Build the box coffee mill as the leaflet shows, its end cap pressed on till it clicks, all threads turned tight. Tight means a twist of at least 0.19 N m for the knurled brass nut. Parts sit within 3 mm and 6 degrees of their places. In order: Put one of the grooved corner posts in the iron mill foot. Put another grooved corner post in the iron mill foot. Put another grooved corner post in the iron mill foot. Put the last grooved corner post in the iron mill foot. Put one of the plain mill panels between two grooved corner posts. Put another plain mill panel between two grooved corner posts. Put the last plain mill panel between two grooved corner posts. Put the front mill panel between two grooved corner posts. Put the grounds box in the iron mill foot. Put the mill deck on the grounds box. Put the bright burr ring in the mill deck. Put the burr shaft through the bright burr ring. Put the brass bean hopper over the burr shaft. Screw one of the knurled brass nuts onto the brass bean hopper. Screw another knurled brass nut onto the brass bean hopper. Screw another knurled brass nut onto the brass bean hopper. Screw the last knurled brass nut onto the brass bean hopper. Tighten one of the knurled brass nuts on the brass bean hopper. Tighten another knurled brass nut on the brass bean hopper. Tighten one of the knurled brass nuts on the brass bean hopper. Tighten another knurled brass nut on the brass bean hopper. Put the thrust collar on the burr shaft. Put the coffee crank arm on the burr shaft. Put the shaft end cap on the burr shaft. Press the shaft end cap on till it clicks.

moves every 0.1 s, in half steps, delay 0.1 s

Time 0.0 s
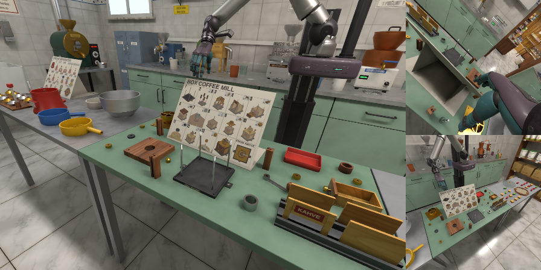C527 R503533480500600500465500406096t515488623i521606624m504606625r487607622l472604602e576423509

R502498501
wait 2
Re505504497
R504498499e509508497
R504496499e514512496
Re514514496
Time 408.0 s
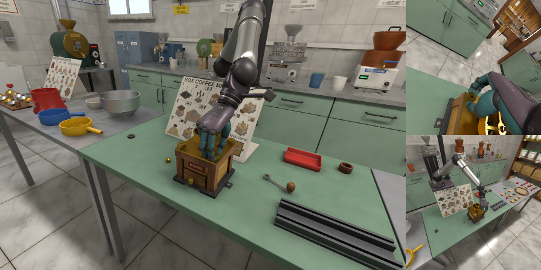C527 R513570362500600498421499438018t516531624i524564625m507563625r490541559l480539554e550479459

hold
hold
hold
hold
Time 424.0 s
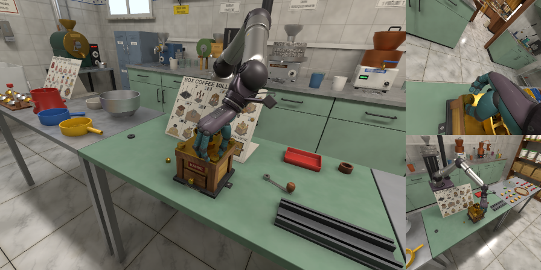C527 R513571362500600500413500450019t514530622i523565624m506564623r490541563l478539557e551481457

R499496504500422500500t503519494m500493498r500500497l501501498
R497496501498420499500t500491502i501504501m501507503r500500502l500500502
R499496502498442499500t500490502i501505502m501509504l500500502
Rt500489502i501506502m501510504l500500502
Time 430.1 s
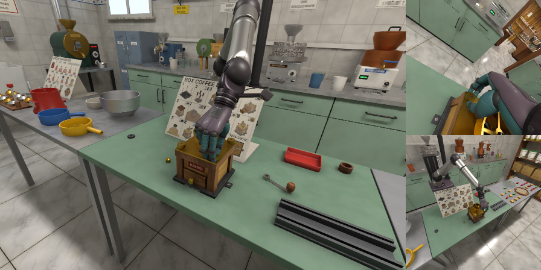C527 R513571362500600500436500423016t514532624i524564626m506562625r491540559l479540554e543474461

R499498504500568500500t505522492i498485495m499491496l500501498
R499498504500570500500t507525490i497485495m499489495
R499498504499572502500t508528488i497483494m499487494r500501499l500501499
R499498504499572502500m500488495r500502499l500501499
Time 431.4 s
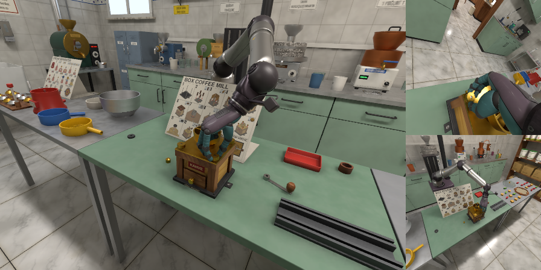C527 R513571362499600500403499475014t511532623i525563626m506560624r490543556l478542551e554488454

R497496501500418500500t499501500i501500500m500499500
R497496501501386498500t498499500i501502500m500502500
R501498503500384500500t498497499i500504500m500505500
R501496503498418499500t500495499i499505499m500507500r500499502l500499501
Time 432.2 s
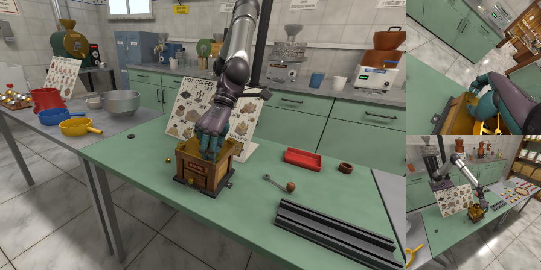C527 R513570362499600500446500416029t513525624i525569625m506568625r490540560l478541554e540473462

Ri499499500r500500502l500500503
Rt501505500i499493500m500495500r500500504l500500503
Rt501505500r500500504
Rt501505500i500494500m500495500
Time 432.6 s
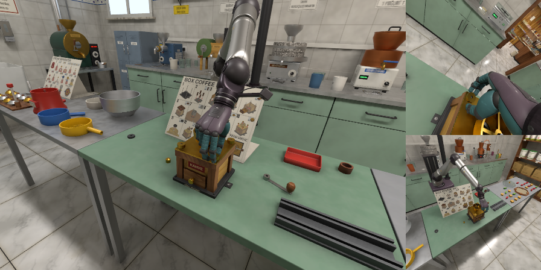C527 R513570362500600500446500416023t515528624i524565626m506566625r490540564l478539559e539473462

Rt500504500i500499499
Rt501505498i499494498m500497498
Rt502517494i498488496m500492496r500500498l501500498
Rt503525490i497483495m500487494r500500497
R499498504t502521493i498486496m500489496l501500497
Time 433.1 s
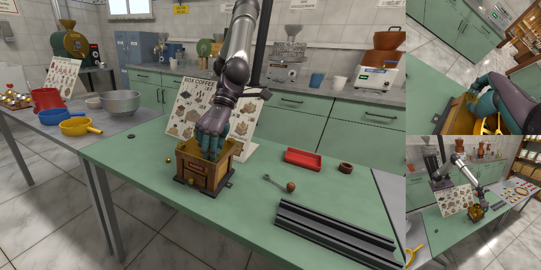C527 R513571362500600500446500416017t515531624i524563626m506562625r490540564l479539558e539473462

Rt502521493m499490496r500500497l501500497
Ri498486495r500500497
Rt502524491i497485495m499489495l500500498
Rt501519493i498487495m500491496r500500497l500500498
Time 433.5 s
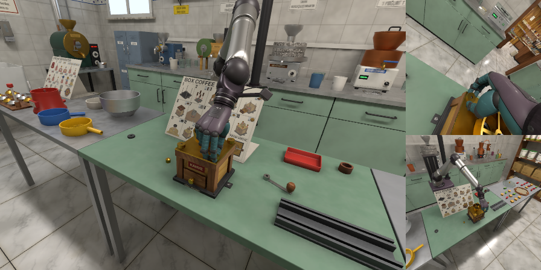C527 R513570362500600500446500416016t515532624i524563626m506562625r490540561l479539555e539473462

R499498504500504500500t502522492i497485495m500490496l500500498
R499498504500524500500t502525490i497484494m500489495r500501497l500501498e525514493
R499500504500546500500t503528488i497483493m500487494l500501498
R499500504500564500500r500501498l500501498
R499498504500570500500i497483494
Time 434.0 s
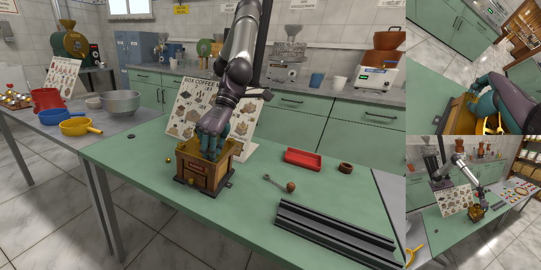C527 R513571362500600500433500426016t513532624i525562625m507563625r490541558l479540553e546476460

R499498504500572500500r499501499l500501499
R496498505500572500500t509527489i496485495m498485493l500501499
R496498507502572501500
R496498507502566501500t513527489r500501499
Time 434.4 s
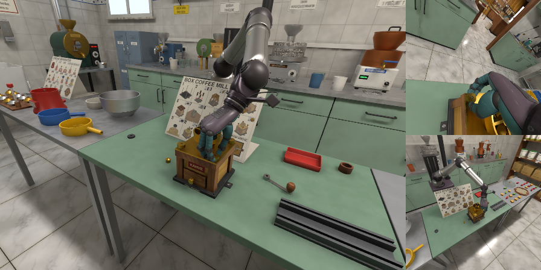C527 R513571362500600499408500460014t508533623i525561625m506562625r490541557l478541551e553485456

R499498504500536500500t513524490m500491496
R499498502500504500500t513526489i496483493r500502499
R499498502500488500500t514528488m500493497
Rt515528488i496482493
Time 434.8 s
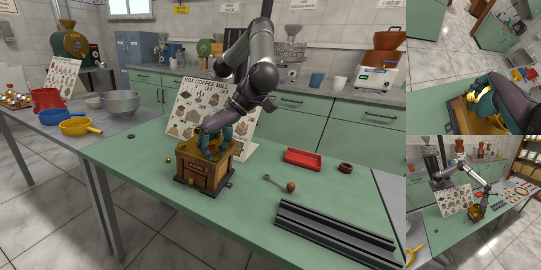C527 R512571362500600500402500478012t509533623i525562626m506558623r490543556l478541551e554488454

hold
hold
R500496500500458500500t512521492i496486495m500494498
R500496500500416500500t504507498i498495498m500498499
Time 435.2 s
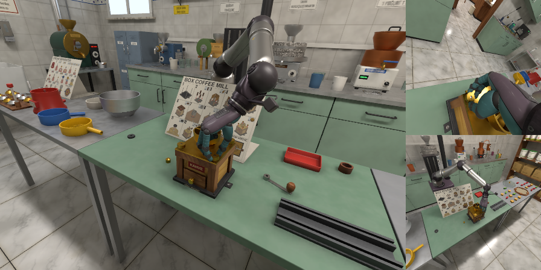C527 R512571362500600500403500475012t510533623i526562626m505558623r490543556l478542551e553487455

R500496500500386500500t500499500i500501500m500501500
R502498501498384499500t498498500i501503500m500504500
R504496501498418499500t497497499i501504499m500506500
R503496503498456499500t500496500i499505499m501509501r500498503l500500503
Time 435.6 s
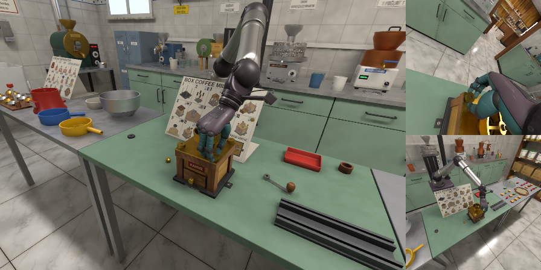C527 R512571362500600501437500422018t511530623i526565626m505560623r490543556l478542551e541474461

R503496503t503496501i498503500m501508502r500496505l500499503
Rt504498501m501505501r500499505l501498506
Rt503499501m500501501r500499503l500499504
Ri500499500r500500502l500500503
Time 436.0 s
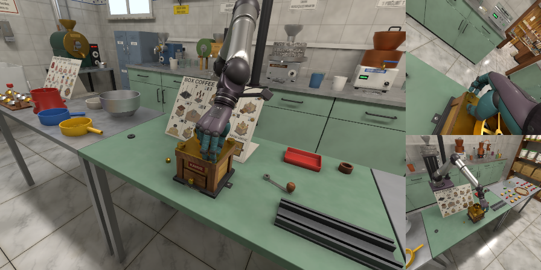C527 R513570362499600500446500416028t513526624i524569626m506569625r490541561l478540555e539473462

Rt501500500r500500502l500500502
Rt501505500i500494500m500496500r500500505l501499503
Rm500496500r500500504
Ri500494500m500496500
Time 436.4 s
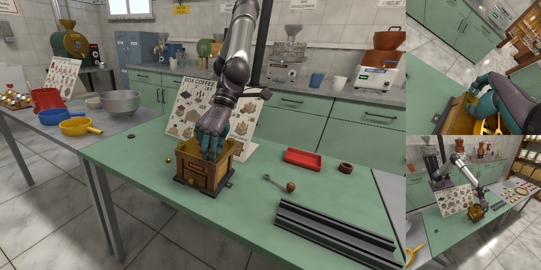C527 R513570362500600500446500416024t515528624i524566626m506567625r490540565l478539559e539473462

Rt500504500i500500499m500496500
Rt500499500m500496500
Rt500500499i499497499m501500500
Rt501511497i498491498m500496498r500500499l500500499
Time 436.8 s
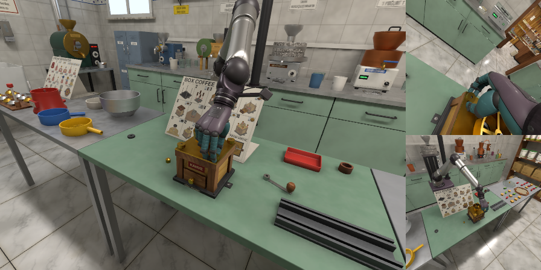C527 R513570362500600500446500416021t515529624i524565625m506564626r490540566l479539560e539473462

Rt502521493i498487497m500491496r500500497l501500497
Rt502519494
Rt502520493i498487496m499491496r500500497
Rt502520493i498486496m499491496r500500497l501500497
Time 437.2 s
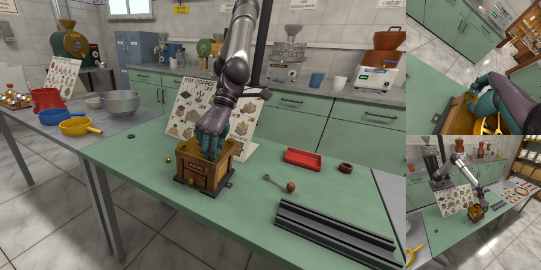C527 R513570362500600500446500416017t515532624i524564625m506563625r490540563l479539557e539473462

Rt502521493
R499498504500514500500t502521492m500491496r500500497
R499500504500536500500r500500497l500500498
R499500502500556500500t502523491i497485495m500490496l500500498
R499498502500566500500r500501497l500500498
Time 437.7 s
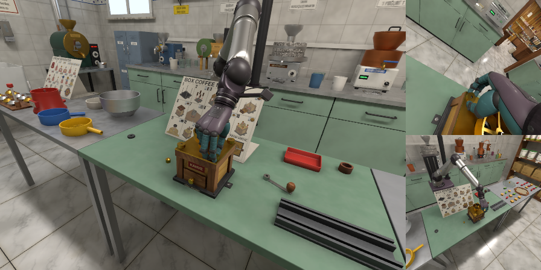C527 R513571362500600500436500423016t514532624i525563626m506563625r490540559l479539554e545475460

R497498503499570502500t505525490i497484494m500488495l500501498
R496498505499572502500t507528489m499486494
R496498505499572502500t510528489r499501499
R496498505500572500500l500501499
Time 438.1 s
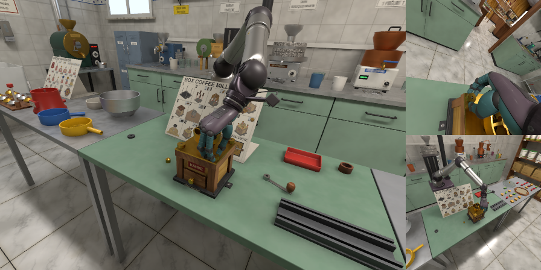C527 R513571362500600499410499455014t509533623i526561625m506563625r490541557l479540552e554485456

R496498505502552501500
R499498504500518500500t514527489i495484494m500489495r500502499
R499498502500492500500t515527488m501492496l500501500
hold
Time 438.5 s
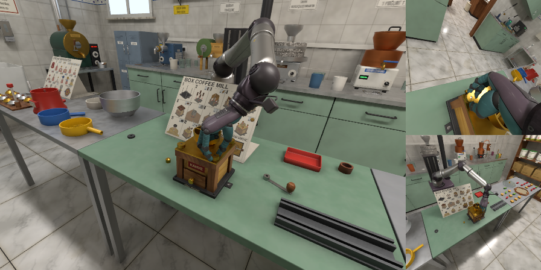C527 R513571362499600500402499479012t508534623i526561625m505559623r490542556l478541551e555489454

Rt516527489i495482493
hold
hold
Rt508515496i498490497m500496499
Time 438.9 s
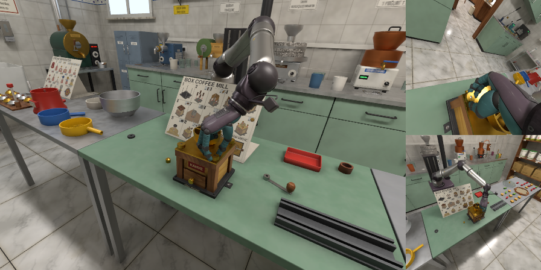C527 R512571362499600500403499475013t510533623i524563626m506559623r490543556l478542551e555489454

Rt500501500i501499500m500500501
R500498500t499498500i501502500m500503500
Rt500497500i501504500m500504500
Rt503490500i500510500m500511500r500499502l500499501
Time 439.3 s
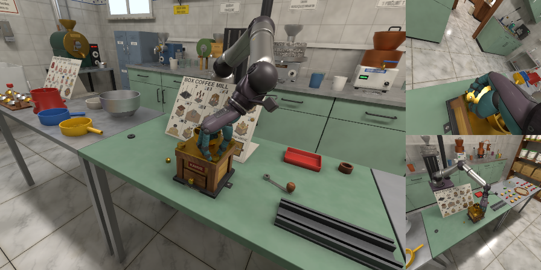C527 R512571362499600500403499475018t508531623i525565626m506562624r490543556l478542551e555489454

Rt505488500i499510499m500514500r500500504l500500503
Rt505490501i499506500m500510501r500499504l500499503
Rt504496501m500504501r500498506l501498506
Rt502500501r500498505
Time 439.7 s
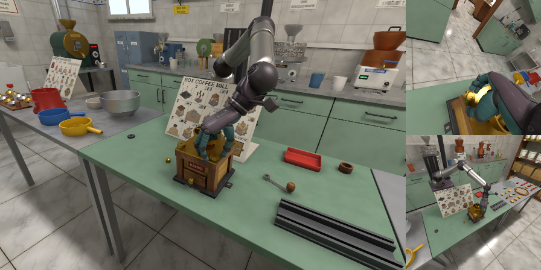C527 R513571362499600500403499475040t514519624i524574626m506574625r490542560l478540555e555489454

Rm500499500r500500503l500500503
Rm500499500r500500502l500500502
Rr500500502
hold
Rl501500501
hold
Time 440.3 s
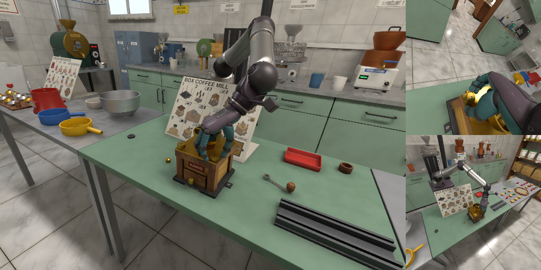C527 R513571362499600500403499475038t515520625i524573626m506573625r490541566l479539559e555489454

hold
R499474502t500501500i499499500
R499450504
R496416513500496500500
R491400529500492500500
R482400557500488500500
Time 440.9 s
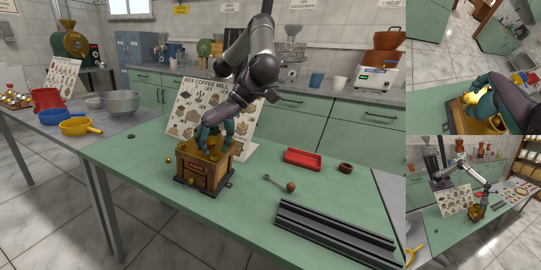C527 R512562363499600500403499474037t515521625i523573626m506573625r490541566l479539559e554482458

R473416586500484500500e488398582
R465444611500482500500
R462468624500480500500
R463498629500480500500
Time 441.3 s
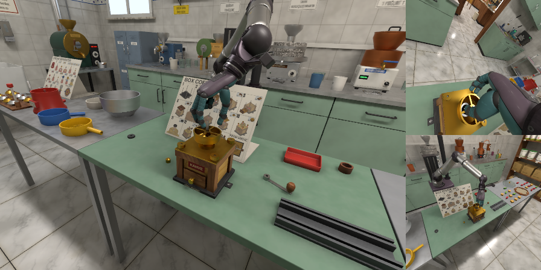C527 R507548377499600499406499465037t515521625i523573626m506573625r490541566l479539559e552464474

R469522624500480500500
R475554603503482499500
R484576577503482499500
R492580544
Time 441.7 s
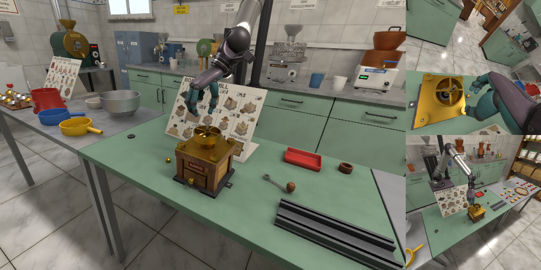C527 R502553397500600500411500454037t515521625i523573626m506573625r490541566l479539559e550456485

R495566522500492500500
R498538508
hold
R499502502
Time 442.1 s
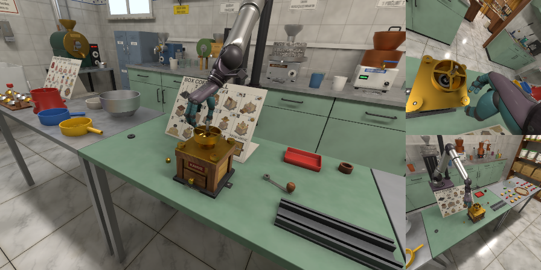C527 R502564401500600500414500450037t515521625i523573626m506573625r490541566l479539559e552458482

hold
hold
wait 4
R499510502t501504499i500497499m500499500
R501522503t501509498i500495499m500496499r500500499l500500499
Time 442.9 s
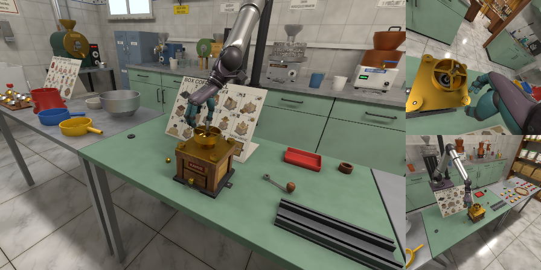C527 R502564401500600500413500450036t515522625i523572626m506573625r490541566l479539559e552458482

R501534503t500503500i500497500m500499500r500499500l500499500
R501532503t500507499i500496499m500497499r500500499l500500499
R501522503t500497501i500501500m500500501r500500501l500500501
R499510504r500500501
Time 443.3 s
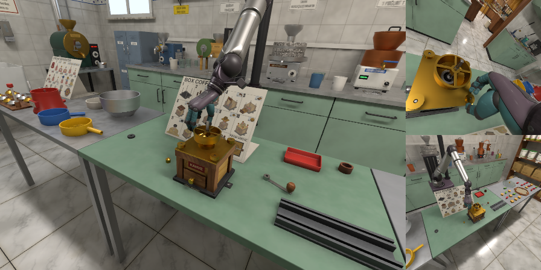C527 R502570401500600500413500450026t515528624i523567625m506570625r490540565l479539559e553461479

R499502504t500495501
Rt500498500
hold
Rt500506500i500496501m500494500
Rt500505500i500496500
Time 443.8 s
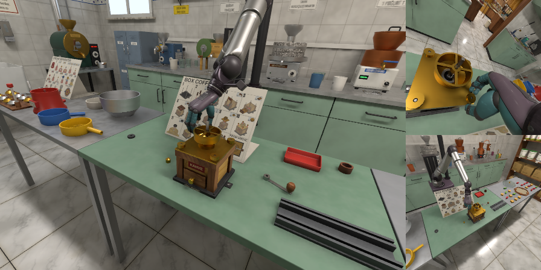C527 R502570401500600500413500450031t515524624i523569625m506570626r490540566l479539560e554461478

Rt500505500i500495500m500494500
Rt500505500i500494500m500494500
Rt500499500m500494500
Rt500499500i500497500m500499499
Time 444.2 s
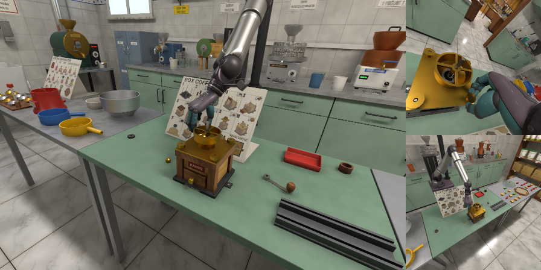C527 R502570401500600500413500450020t515529625i523564626m506564626r490540566l479539560e553461478

Rt501512497i499495498m500494497r500500499l500500499
Rt502525492i499491496m499490495r500500497l501500497
Rt503533487i498486494m499485493
Rt503531487r500500497
Ri498485495m499484493r500500497l501500497
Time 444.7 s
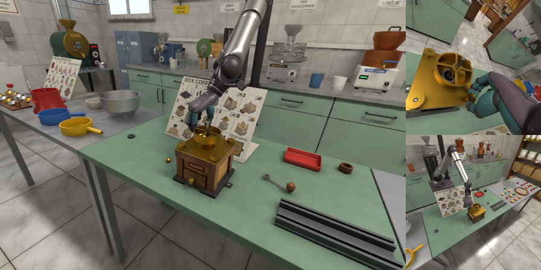C527 R502571401500600500413500450016t516531624i524562625m506562625r490540563l479539557e554461478

hold
R499498502500504500500t502529488m500485493r500500497
R497498501500526500500t501522492i497489496m501489495r500500497l500500498
R497500501500554500500t500521493i497490497m501490496l500500498
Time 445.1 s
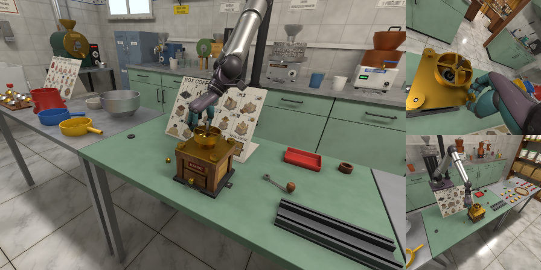C527 R502571401500600500411500453016t516531624i525562625m506562625r490540560l479539554e554462478

R499500502500574500500r500501497l500500498
R499500502500580500500t503524492l500501498
R499498504500582500500t506526490i498489496m499486494
R498498506500582500500t509528489i498489496m499485493r499501499
